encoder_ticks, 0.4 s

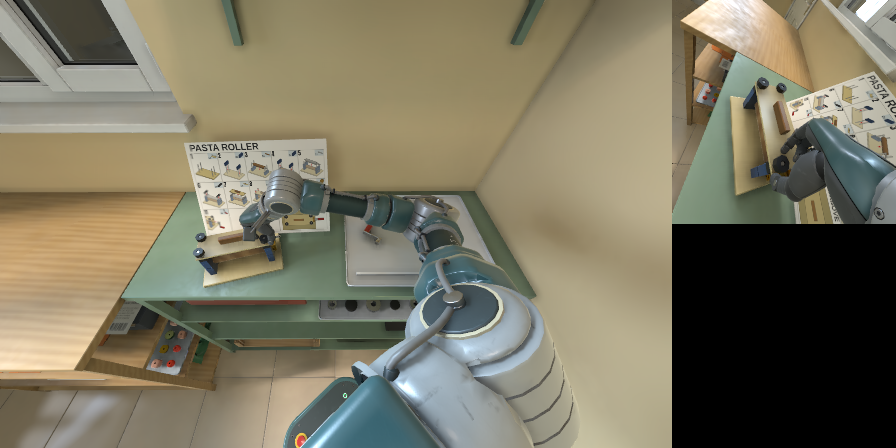R joints 43 49 -47 116 49 -72 25, 523 -125 120, 0 -2 -100, 89 46 -1, 20, tips 15 23 124, 15 71 126, 6 44 72, -10 39 63, -22 40 58. Torso joints 723. Base. Head -39 50. Camera 113 -53 620, 50 -40 -77, -63 -78 0
2534,2606,1517,3365,2608,1224,2329,20,15,23,124,15,71,126,6,44,72,-10,39,63,-22,40,58,723,0,0,2048,1605,2618

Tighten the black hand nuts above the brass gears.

2577,2615,1502,3269,2859,1273,1939,19,14,23,124,15,71,125,6,43,74,-10,40,66,-21,39,59,723,0,0,2048,1605,2618
